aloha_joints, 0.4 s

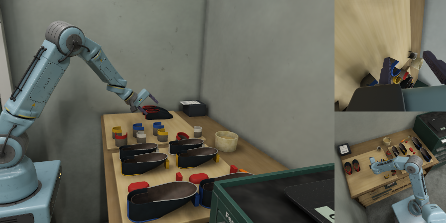R joints -6 26 33 112 -100 40 7, 581 242 98, 71 2 -70, 70 -2 71, 65. Torso joints 345. Camera 357 -820 416, 29 92 -28, 96 -29 3
[-0.108, 0.462, 0.584, 1.950, -1.744, 0.700, 0.114, 0.90, 0.345]

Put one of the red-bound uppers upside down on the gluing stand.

[-0.269, 0.558, 0.506, 1.821, -1.829, 0.791, -0.534, 0.90, 0.345]
